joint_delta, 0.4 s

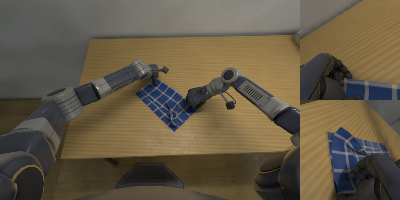R joints 60 58 -99 73 100 -68 -89, 435 -211 815, 0 1 -100, -10 100 1, 22, tips 15 22 124, 15 73 125, 6 44 74, -10 40 66, -22 39 59. L joints 9 53 -80 54 35 -40 53, 609 -37 815, -4 -24 -97, -99 14 0, 22, tips 16 -21 124, 15 -73 125, 6 -43 74, -9 -40 66, -21 -39 60. Torso joints 634. Base. Head 0 60. Camera 100 -1 1478, 50 0 -87, 0 -100 0

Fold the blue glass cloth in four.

R499500500498499500500492t500505500i500494500m500500501r500500499l500500500 L499499500497498502501491t499495500i499505500m500500500l500500499 B500500500 E500500
